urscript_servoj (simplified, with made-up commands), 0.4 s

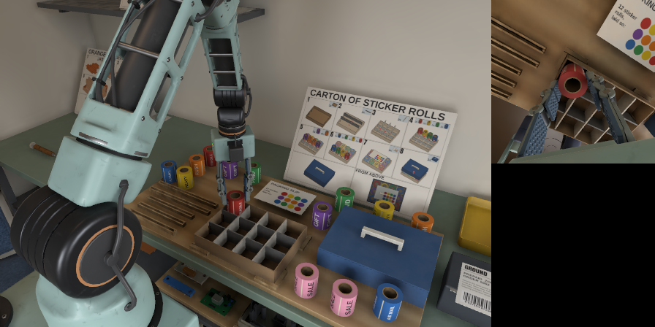R joints 1 38 20 108 -20 37 -16, 486 121 101, 0 0 -100, 73 -69 0, 47. Torso joints 381. Base. Camera -111 -341 664, 69 49 -53, 57 -82 -3
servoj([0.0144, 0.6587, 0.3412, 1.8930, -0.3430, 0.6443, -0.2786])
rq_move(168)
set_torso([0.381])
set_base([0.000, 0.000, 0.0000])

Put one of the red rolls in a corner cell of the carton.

servoj([-0.0022, 0.6993, 0.3183, 1.8964, -0.3620, 0.5965, -0.2635])
rq_move(189)
